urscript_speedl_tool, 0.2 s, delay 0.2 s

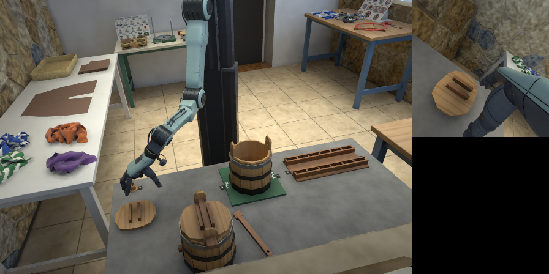R -340 838 887, 0 100 0, -98 0 -19, 115, tips 19 -13 147, 30 124 150, 8 125 150, -13 48 80. Base. Camera 935, -4 56 83, 100 8 0

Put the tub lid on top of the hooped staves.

speedl(in_tool([0.102, 0.082, 0.045, 0.00, 0.00, 0.00]), a=5)
rq_move(42)
set_thumb([0.000, 0.039, 0.002])
set_index([0.000, -0.037, 0.002])
set_middle([0.000, -0.033, 0.000])
set_ring([0.000, 0.000, 0.000])
set_base([0.000, 0.000, 0.00])
